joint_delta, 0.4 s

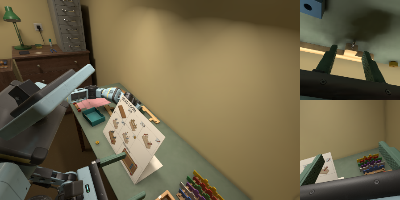R joints 34 95 34 133 65 -38 -130, 505 -313 383, 94 35 -7, 35 -94 -3, 110. L joints 97 55 -60 93 -139 75 -121, 673 422 23, 59 26 -76, -40 91 0, 50. Torso joints 300. Base. Camera 475 -527 770, 22 81 -55, 98 -19 11

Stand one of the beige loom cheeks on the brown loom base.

L497496498487496490497500 B500500500
